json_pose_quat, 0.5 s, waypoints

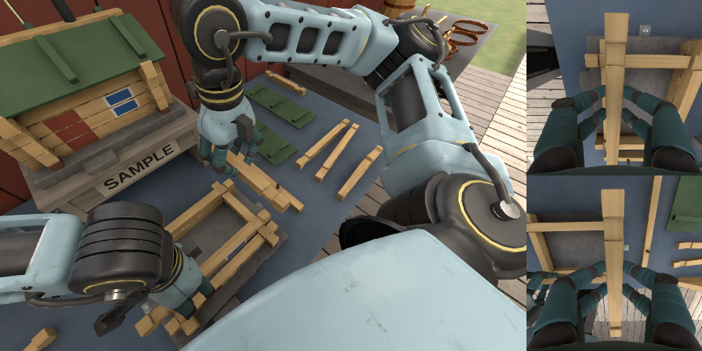R 348 -141 1036, 0 0 -100, 17 -98 0, 15, tips 19 -15 129, 19 16 129, -19 16 129, -19 -15 129. L 236 32 920, 1 0 -100, 98 19 1, 15, tips 18 16 129, 19 -15 130, -19 -16 130, -19 15 130. Base. Camera 113 -43 1337, 47 -33 -82, -57 -82 0
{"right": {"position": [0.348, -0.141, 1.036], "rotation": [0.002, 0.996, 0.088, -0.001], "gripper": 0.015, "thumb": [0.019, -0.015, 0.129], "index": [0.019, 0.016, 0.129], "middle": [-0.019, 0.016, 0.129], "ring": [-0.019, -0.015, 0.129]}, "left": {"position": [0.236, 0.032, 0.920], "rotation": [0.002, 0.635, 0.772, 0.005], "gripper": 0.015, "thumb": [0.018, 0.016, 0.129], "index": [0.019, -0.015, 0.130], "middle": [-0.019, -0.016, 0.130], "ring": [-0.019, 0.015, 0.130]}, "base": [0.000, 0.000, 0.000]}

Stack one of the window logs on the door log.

{"right": {"position": [0.348, -0.140, 1.036], "gripper": 0.000, "thumb": [0.019, 0.006, 0.119], "index": [0.019, -0.023, 0.102], "middle": [-0.019, -0.023, 0.102], "ring": [-0.019, 0.023, 0.101]}, "left": {"position": [0.222, 0.014, 0.901], "rotation": [0.003, 0.635, 0.772, -0.004], "gripper": 0.000, "thumb": [0.018, -0.008, 0.116], "index": [0.019, 0.023, 0.103], "middle": [-0.019, 0.023, 0.103], "ring": [-0.019, -0.023, 0.103]}}
